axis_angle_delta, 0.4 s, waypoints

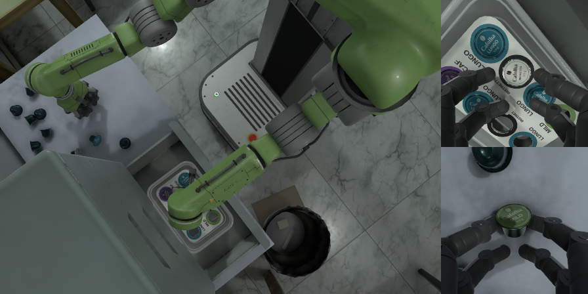R 547 -270 8, -3 9 -100, -94 -35 0, 23, tips 19 -20 146, 18 20 146, -18 12 145, -18 -13 145. L 466 168 62, -4 -5 -100, -69 72 -1, 40, tips 19 27 146, 18 -28 147, -18 -13 140, -18 26 146. Base. Camera 371 177 1230, -5 -6 -100, -78 63 0

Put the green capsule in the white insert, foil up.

right position: -0.1 0.6 1.7; rotation: -0.02 0.22 -0.98 0.8; gripper: 0.8; thumb: 0.0 0.5 -0.2; index: 0.0 -0.7 -0.2; middle: 0.0 -0.1 0.0; ring: 0.0 0.2 -0.1
left position: -0.1 0.1 -0.5; rotation: -0.27 0.96 0.02 1.1; gripper: 4.1; thumb: 0.0 0.0 0.0; index: 0.0 0.0 0.0; middle: 0.0 -2.3 0.8; ring: 0.0 0.2 0.0
base: 0.0 0.0 0.0
